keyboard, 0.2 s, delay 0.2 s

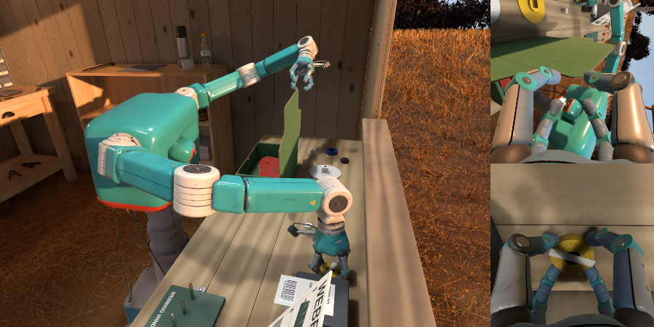R 179 586 567, 5 100 -2, 88 -4 46, 46, tips 0 -29 123, 30 0 123, 0 30 123, -29 0 123. L 196 270 1195, -26 51 -82, 57 -61 -55, 40, tips 0 27 123, 27 0 123, 0 -27 123, -26 0 123. Base. Camera 1401, -2 45 89, 100 5 0

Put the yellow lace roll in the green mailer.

R> a11 r18 w5 x16
